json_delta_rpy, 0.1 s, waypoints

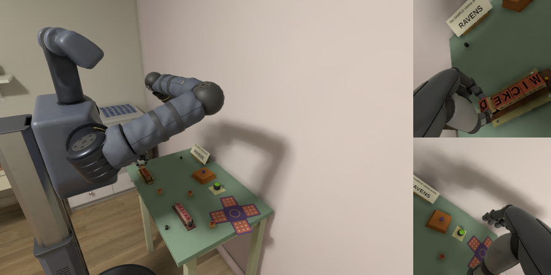R 437 57 417, 0 0 -100, 100 0 0, 96, tips 15 -12 123, 21 106 124, 4 106 125, -13 107 122, -28 104 102. L 325 371 50, -1 0 -100, -100 -4 1, 7, tips 15 -32 124, 16 -64 125, 7 -45 63, -10 -43 56, -22 -42 51. Base. Camera 42 -777 795, 49 75 -44, 84 -54 2

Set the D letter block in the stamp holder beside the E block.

{"right": {"position": {"x": 0.4, "y": 0.5, "z": 0.1}}, "left": {"position": {"x": 1.7, "y": -1.1, "z": -10.0}, "rotation": {"roll": 0.2, "pitch": -0.1, "yaw": 0.1}, "grip": 0.00, "thumb": {"thumb_x": 3.0, "thumb_y": -16.0, "thumb_z": -5.0}, "index": {"index_x": 2.1, "index_y": 15.4, "index_z": -5.0}, "middle": {"middle_x": 0.0, "middle_y": 0.0, "middle_z": -0.1}, "ring": {"ring_x": -0.1, "ring_y": -0.2, "ring_z": -0.1}, "little": {"little_x": 1.1, "little_y": 1.8, "little_z": 1.4}}}
